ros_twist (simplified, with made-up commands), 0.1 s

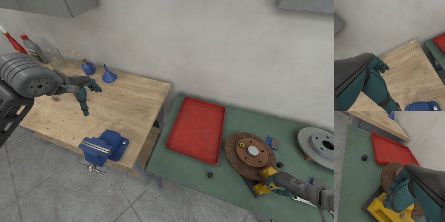R 359 -434 120, 1 1 -100, 79 61 1, 3, tips 15 34 124, 16 60 125, 6 44 70, -10 40 61. L 557 308 397, 0 0 -100, -100 0 0, 96, tips 15 12 123, 21 -106 124, 4 -106 125, -13 -107 122. Base. Camera 234 5 778, 61 4 -79, 7 -100 0

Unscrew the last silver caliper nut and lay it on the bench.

right_twist: {linear: {x: 0.000, y: 0.000, z: 0.000}, angular: {x: 0.00, y: 0.00, z: 0.17}}
right_gripper: {position: 0.000}
right_thumb: {thumb_x: 0.000, thumb_y: 0.000, thumb_z: 0.000}
right_index: {index_x: 0.000, index_y: 0.000, index_z: 0.000}
right_middle: {middle_x: 0.000, middle_y: 0.000, middle_z: 0.000}
right_ring: {ring_x: 0.000, ring_y: 0.000, ring_z: 0.000}
left_twist: {linear: {x: 0.000, y: 0.000, z: 0.000}, angular: {x: 0.00, y: 0.00, z: 0.00}}
left_gripper: {position: 0.096}
left_thumb: {thumb_x: 0.000, thumb_y: 0.000, thumb_z: 0.000}
left_index: {index_x: 0.000, index_y: 0.000, index_z: 0.000}
left_middle: {middle_x: 0.000, middle_y: 0.000, middle_z: 0.000}
left_ring: {ring_x: 0.000, ring_y: 0.000, ring_z: 0.000}
cmd_vel: {linear: {x: 0.000, y: 0.000}, angular: {z: 0.00}}
